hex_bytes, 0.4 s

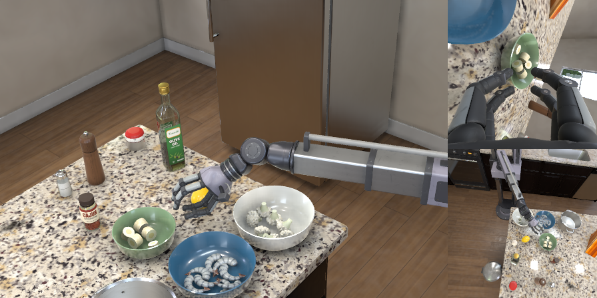R -179 1072 1268, -82 55 -16, -54 -83 -11, 29, tips 18 -23 147, 18 23 147, -18 23 147, -18 -23 147. Camera 1177, -4 58 82, 100 6 0

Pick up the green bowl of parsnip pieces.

82D6C6A33B22795858CB48008267FF8007D27FA8007D27FA80082E7FA
